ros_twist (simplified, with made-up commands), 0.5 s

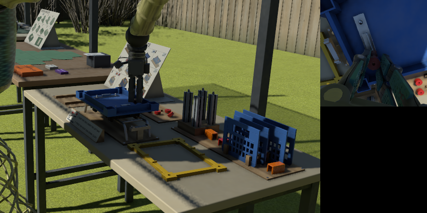R 617 -98 138, 0 -1 -100, 53 85 -1, 23. Base. Camera -112 -1554 562, 48 83 -27, 87 -49 5

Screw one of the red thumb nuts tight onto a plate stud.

twist: {linear: {x: 0.001, y: -0.001, z: -0.014}, angular: {x: 0.00, y: 0.00, z: -0.18}}
gripper: {position: 0.014}
cmd_vel: {linear: {x: 0.000, y: 0.000}, angular: {z: 0.000}}
